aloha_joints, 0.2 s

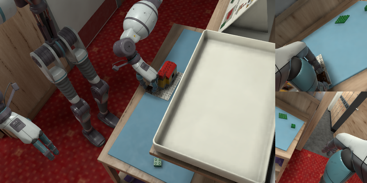R joints -32 66 30 136 49 -63 34, 428 -436 249, 1 1 -100, 100 1 1, 119, tips 21 -14 152, 30 130 154, 6 130 155. L joints 59 45 -94 121 12 -82 98, 505 107 45, 2 0 -100, -98 -19 -2, 13, tips 22 -34 153, 24 -80 155, 9 -56 79. Torso joints 568. Base. Camera 1048 -470 1096, -44 40 -80, 78 62 -12
[1.032, 0.783, -1.642, 2.110, 0.216, -1.439, 1.718, 0.11, 0.022, -0.034, 0.153, 0.024, -0.080, 0.155, 0.009, -0.056, 0.079, -0.566, 1.154, 0.529, 2.367, 0.862, -1.101, 0.595, 1.00, 0.021, -0.014, 0.152, 0.030, 0.130, 0.154, 0.006, 0.130, 0.155, 0.568, 0.000, 0.000, 0.000]

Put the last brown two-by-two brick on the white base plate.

[1.024, 0.782, -1.648, 2.102, 0.194, -1.427, 1.718, 0.00, 0.025, -0.054, 0.147, 0.026, -0.062, 0.149, 0.009, -0.055, 0.080, -0.564, 1.155, 0.529, 2.366, 0.862, -1.101, 0.596, 1.00, 0.021, -0.013, 0.152, 0.030, 0.130, 0.154, 0.006, 0.130, 0.155, 0.568, 0.000, 0.000, 0.000]
